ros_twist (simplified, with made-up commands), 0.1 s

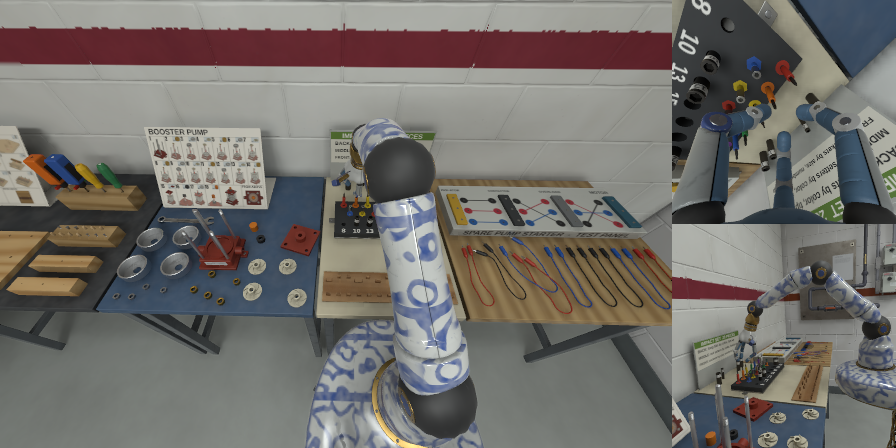R 670 107 141, 34 5 -94, 93 15 34, 34, tips 0 -25 146, 21 12 146, -22 13 146. Base. Camera 16 154 727, 63 2 -78, 3 -100 0

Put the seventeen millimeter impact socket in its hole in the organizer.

twist: {linear: {x: 0.232, y: 0.031, z: -0.009}, angular: {x: 0.05, y: -0.26, z: -0.04}}
gripper: {position: 0.035}
thumb: {thumb_x: 0.000, thumb_y: 0.000, thumb_z: 0.000}
index: {index_x: 0.000, index_y: 0.000, index_z: 0.000}
middle: {middle_x: 0.000, middle_y: 0.000, middle_z: 0.000}
cmd_vel: {linear: {x: 0.000, y: 0.000}, angular: {z: 0.00}}
